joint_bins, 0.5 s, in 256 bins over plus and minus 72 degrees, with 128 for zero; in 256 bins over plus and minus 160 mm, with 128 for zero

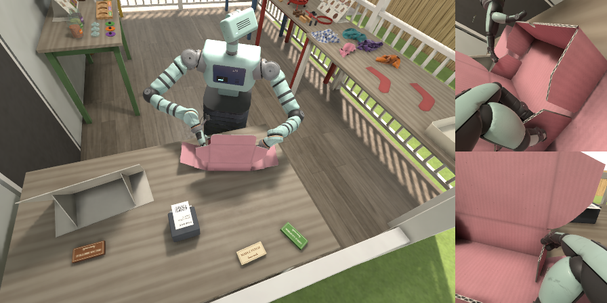R joints 53 51 -56 117 47 -53 106, 497 -37 862, -1 64 -76, 100 5 3, 81, tips 14 -31 88, 18 110 90, 4 111 91. L joints 42 47 -23 98 101 -86 -25, 530 189 845, 21 2 -98, -15 99 -1, 0, tips 13 -31 104, 18 -41 105, 4 -43 103. Torso joints 204. Base. Camera 1263 75 1839, -61 -2 -79, -12 99 7

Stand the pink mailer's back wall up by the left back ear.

128 128 128 128 128 128 128 255 127 128 129 128 127 128 128 128 128 127 129 128 132 126 129 132 12 125 139 131 128 122 130 128 124 129 128 128 128 128
